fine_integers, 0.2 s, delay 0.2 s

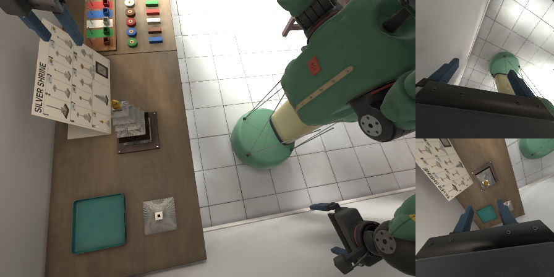R 894 -137 566, 1 0 -100, -90 44 -1, 53. L 435 457 332, 0 0 -100, 0 -100 0, 110. Base. Camera 760 242 880, -19 -25 -95, -93 36 9
89430,-13677,56599,-16674,26589,-110,5306,43461,45720,33162,31401,-4,56,11000,0,0,0

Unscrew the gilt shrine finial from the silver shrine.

90504,-13979,55877,-16674,26628,-21,5306,44361,45510,32920,31432,-15,-66,11000,-845,-230,192
